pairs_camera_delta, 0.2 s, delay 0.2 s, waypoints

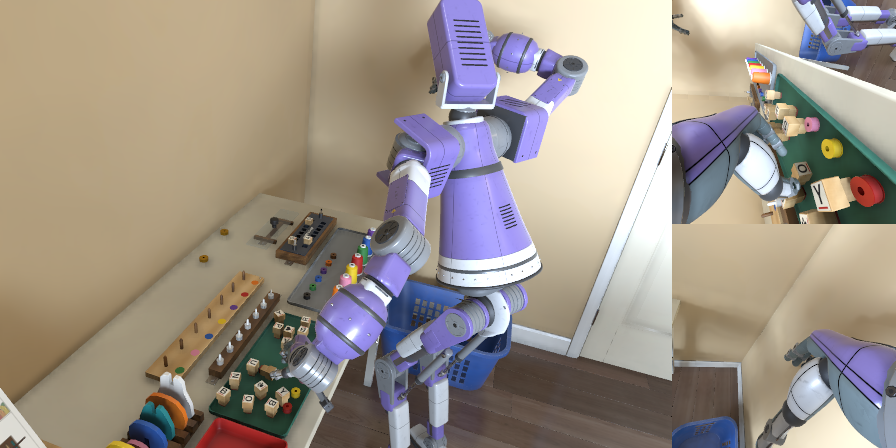R 385 -461 1822, -8 87 49, -59 -43 68, 96, tips 15 -12 123, 21 106 124, 4 106 125, -13 107 122. L -124 320 1150, -70 43 58, -42 41 -81, 21, tips 15 -22 124, 15 -72 126, 7 -44 74, -10 -41 66. Base. Camera 893, 8 -87 -48

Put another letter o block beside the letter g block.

R: position x=+0 y=+0 z=+0 rotation rx=-0.2 ry=+0.1 rz=-0.1 | L: position x=-2 y=+3 z=+2 rotation rx=-0.2 ry=-0.1 rz=-0.1 grip=+1 thumb thumb_x=+0 thumb_y=+1 thumb_z=+0 index index_x=+0 index_y=-1 index_z=+0 middle middle_x=+0 middle_y=+0 middle_z=+0 ring ring_x=+0 ring_y=+0 ring_z=-1 | base forward=+0 left=+0 turn_left=+0.0
